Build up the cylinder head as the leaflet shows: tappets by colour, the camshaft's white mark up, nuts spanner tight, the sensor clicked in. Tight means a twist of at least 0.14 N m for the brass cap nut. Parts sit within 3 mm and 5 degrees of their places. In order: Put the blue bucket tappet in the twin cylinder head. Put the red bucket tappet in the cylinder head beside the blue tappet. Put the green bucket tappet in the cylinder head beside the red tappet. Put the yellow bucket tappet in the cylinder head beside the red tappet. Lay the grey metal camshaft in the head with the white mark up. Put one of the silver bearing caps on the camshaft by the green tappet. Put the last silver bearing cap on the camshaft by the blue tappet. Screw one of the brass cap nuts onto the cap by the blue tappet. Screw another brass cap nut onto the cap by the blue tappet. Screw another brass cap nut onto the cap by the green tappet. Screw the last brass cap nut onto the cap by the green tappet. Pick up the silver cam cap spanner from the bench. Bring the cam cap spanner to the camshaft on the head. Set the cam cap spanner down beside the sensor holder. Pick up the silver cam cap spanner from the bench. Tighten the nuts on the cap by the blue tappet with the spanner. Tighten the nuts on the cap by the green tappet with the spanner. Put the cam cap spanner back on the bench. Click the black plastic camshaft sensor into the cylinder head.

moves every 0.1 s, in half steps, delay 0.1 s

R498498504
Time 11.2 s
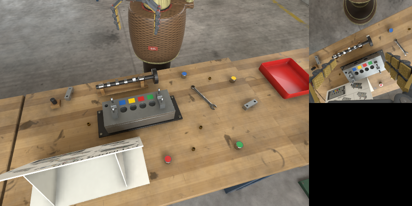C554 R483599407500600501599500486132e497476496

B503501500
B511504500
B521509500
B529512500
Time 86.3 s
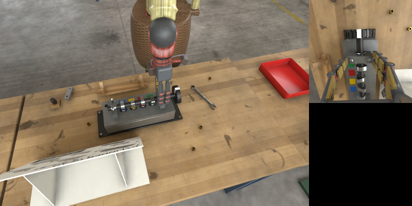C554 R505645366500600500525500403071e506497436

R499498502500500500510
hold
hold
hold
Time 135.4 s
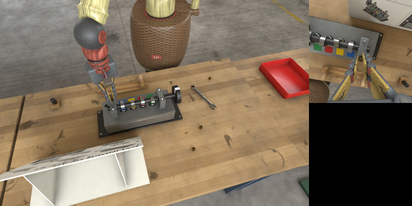C554 R455641360500600500412500453011e482503435

hold
R501496503499500502510
R501496503499500502509
hold
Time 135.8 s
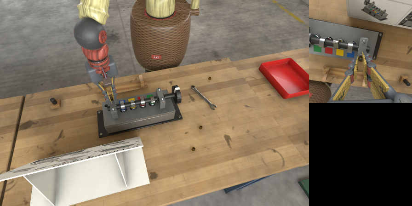C554 R456641360500600500411500455011e483503435

hold
hold
R501498503
hold
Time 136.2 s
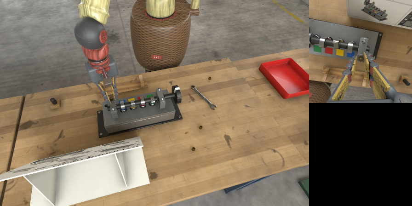C554 R456641360500600500411500455020e483503435

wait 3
R501482503500500500506
R504462502500496500500
R516438494498484499500
R537430483500466500500
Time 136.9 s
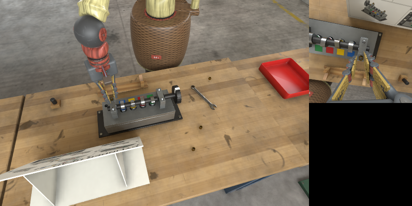C554 R456638360500600500411500454020e483502436

R573440465500446500500
R605464451502430501500
R622488442502420501500
R627500440500414500500
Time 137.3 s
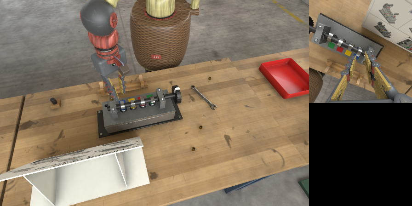C554 R469627353500600500432499427026e490498437

R624510441501408498500
R623518443501404498500
R621526444500402500500
R619532444498402499500
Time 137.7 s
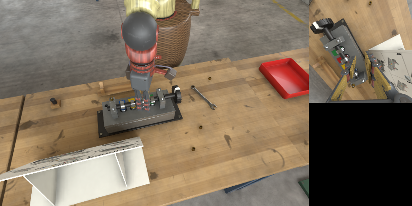C554 R494629341499600501488501401026e501503429

R616540445499404497500
R614548446499404497500
R609558448498408499500
R603568450498412499500
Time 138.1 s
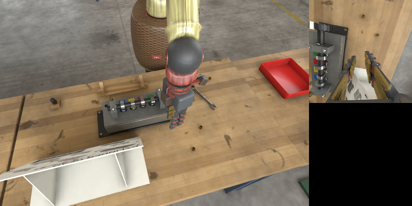C554 R518637329499600501553501415026e512513419

R589580459498420499500
R570588468498430499500
R543578481499446497500
R519562491499464497500
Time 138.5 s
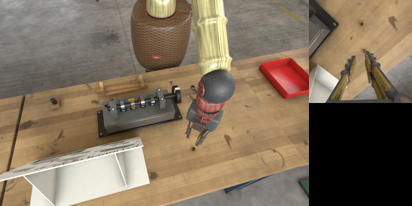C554 R538655319499600501592501462026e523532407

R503538497496478498500
R499522502496488498500
hold
R498502504
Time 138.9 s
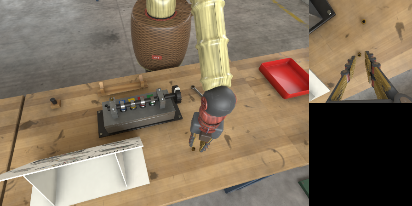C554 R540663318500600500597500476026e524535406

R497498501
hold
hold
hold
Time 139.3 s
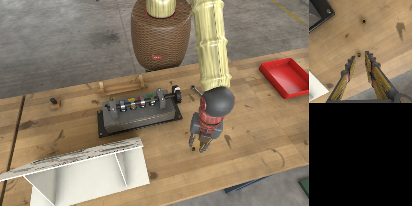C554 R540664318500600500597500476026e524535405

hold
R497496503
hold
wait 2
R497502503500512500500
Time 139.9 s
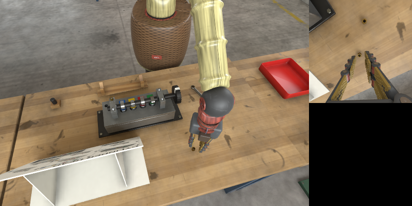C554 R539664318500600500597500476026e524535405

R494512504500524500500
R494530504500526500500
R495540502500518500500
R497534503500510500500
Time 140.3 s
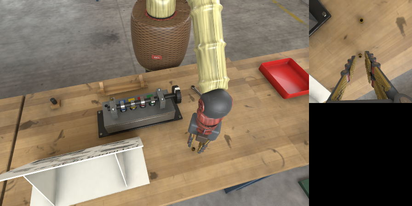C554 R539667319500600500593500464026e524537405

R497518503
R499502502
hold
R498496504500500500474
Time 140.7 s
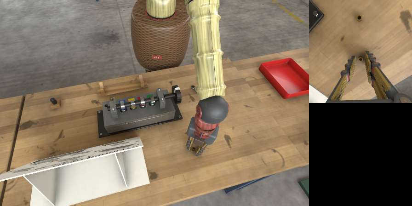C554 R538672318500600500592500460026e524541403

hold
hold
hold
R499496502
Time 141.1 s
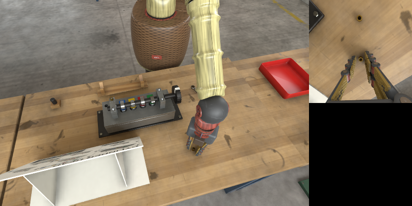C554 R538672319500600500592500460023e524541403

hold
hold
hold
hold
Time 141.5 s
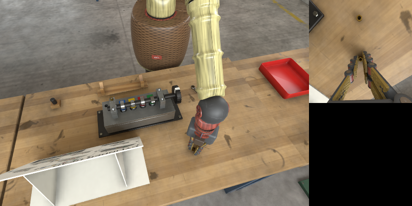C554 R538672318500600500592500460012e524541403

hold
R497484503498498499500
R497468503500492500500
R490440504500476500500
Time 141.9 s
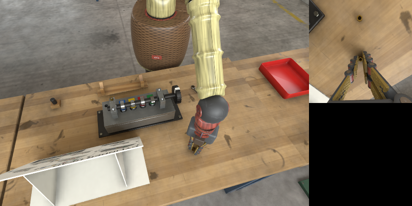C554 R538671319500600500592500461012e524540403

R481418509500458500500
R458400517500438500500
R435396525502424501500
R413404533502412501500
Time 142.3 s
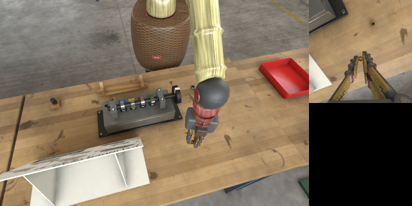C554 R533655320500600499600500493012e521530408

R402418537502406501500
R392430540501402503500
R390440541501400503500
R387446542501398503500
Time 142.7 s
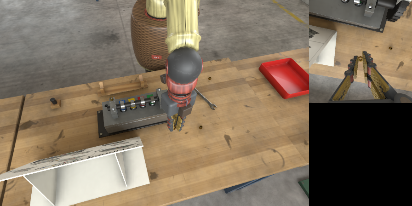C554 R513639328500600499583500556012e511515417

R385454543503398503500
R379460545503398503500
R379468547501400503500
R377474546501402503500
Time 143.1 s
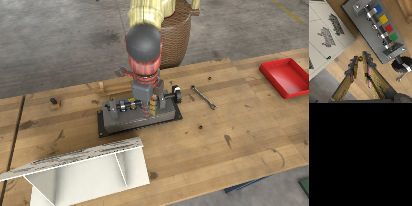C554 R490631336500600500526500596012e500507425

R379482547501406503500
R387496542501418503500
R402510537501432503500
R428524528501450503500
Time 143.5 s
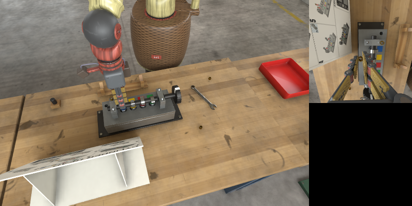C554 R467628344500600500466501594012e490503431

R453532519501464503500
R476530510500476500500
R491524505500484500500
R499512502
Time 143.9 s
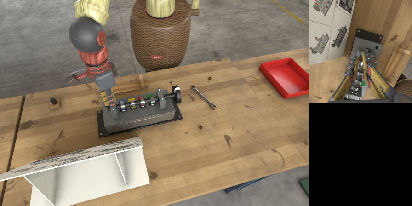C554 R458635347501600500445500583012e484505430

R501506503
hold
hold
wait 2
R501498503
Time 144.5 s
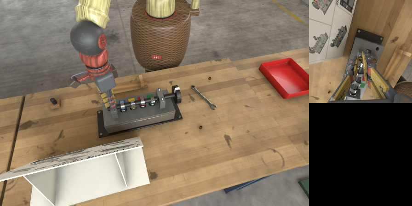C554 R458636347500600500443500582012e484506430

hold
R504498502
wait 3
R497500503
R495502502
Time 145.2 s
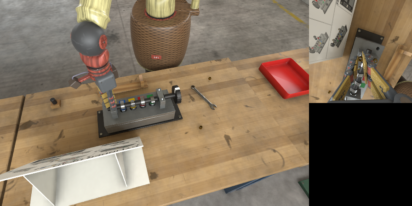C554 R459637347500600500443500582012e484506430

R497504503
R499502502
R501502503
R503502503
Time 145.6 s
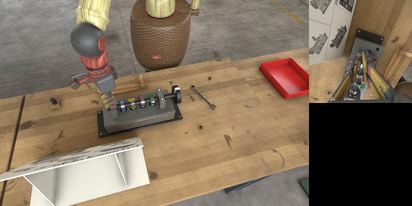C554 R458638347500600500443500582012e484507429

R503502503
R503502503
R501502503
R501504503
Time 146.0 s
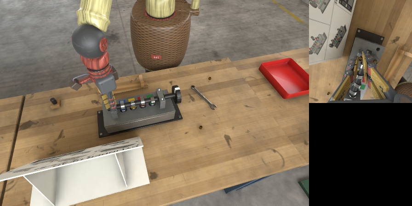C554 R458639347500600500443500582012e484507429

R499504502
R499502502
hold
hold
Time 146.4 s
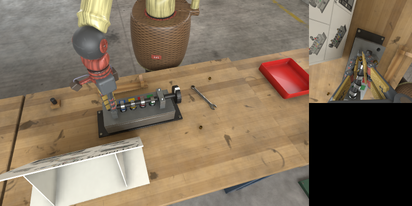C554 R458640347500600500443500582011e484508428

R499500502500550500500
R499498502500600500500
R501498503498626499500
R500498504498628499500
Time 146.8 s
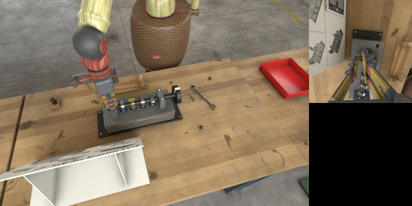C554 R458640347500600500472500596011e484508428

R500498504498630499500
R501498503499630497500
R501498503499628497500
R503498503499628497500
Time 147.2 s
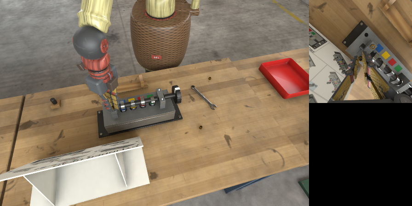C554 R458640347500600500558500582011e484508429

R503498503498628499500
R503498503499628497500
R503498503499628497500
R504498502499628497500
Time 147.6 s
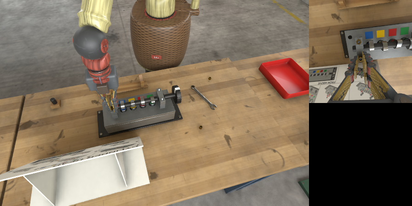C554 R458640347499600500600501506011e484508429

R504498502499630497500
R504498502499630497500
R504498500498628499500
R504498500498628499500
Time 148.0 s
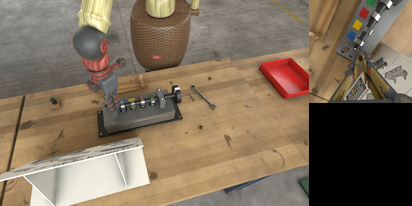C554 R458640347500600500558501419011e484508428

R503498499496628498500
R503498499496628498500
R503498499496628498500
R503498499498628499500
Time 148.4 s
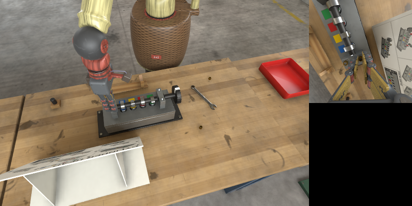C554 R458640348500600500484500401011e484508428

R501498498498628499500
R501498498498630499500
R500498500496630498500
R500498500496620498500
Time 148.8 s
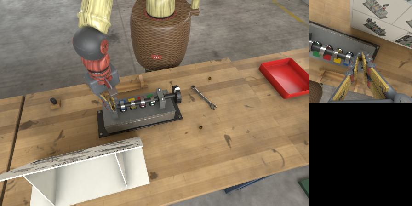C554 R459640347500600501413500451011e484508428

R500498500498582499500
R500498500500538500510
R500498500500510500508
hold
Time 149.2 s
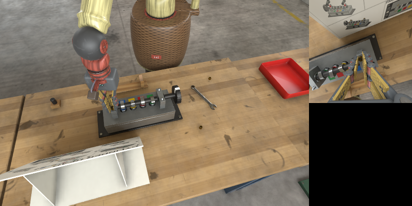C554 R459640347500600501400500508011e484508428

hold
hold
hold
R501494503497492501500
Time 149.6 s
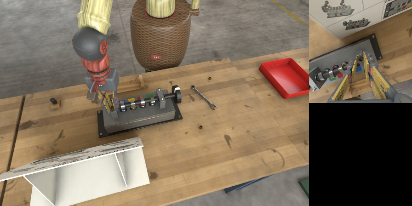C554 R458640347500600501400500509019e484508428

R500494504497450501500
R500496504500404500500
R501498503502378501500
R501498503502372501500
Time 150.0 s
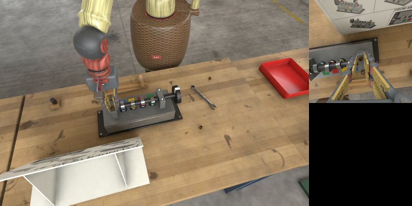C554 R459640347500600500403500477019e484508429

R499496502499372502500
R499496502500372500500
R499496502500372500500
R499498502502370501500
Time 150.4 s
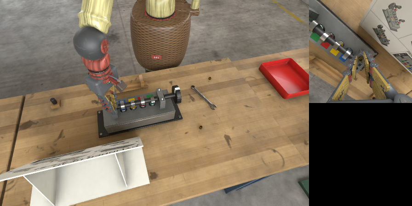C554 R459640347500600500467500406019e484508428

R499498502499370502500
R501496503499372502500
R501496503500372500500
R501496503502372501500
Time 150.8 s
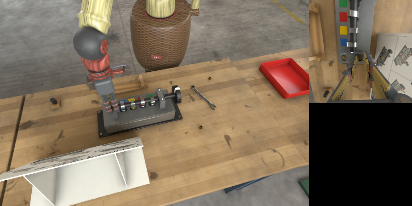C554 R458640347500600499544500410019e484508429

R499498502502372501500
R499496502501372503500
R499496502499372502500
R499496502500370500500
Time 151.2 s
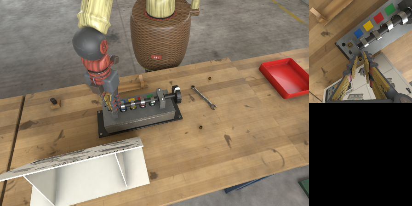C554 R458640347500600500598500478019e484508428

R499496502500370500500
R499498502501372503500
R502498501499372502500
R502496501500372500500
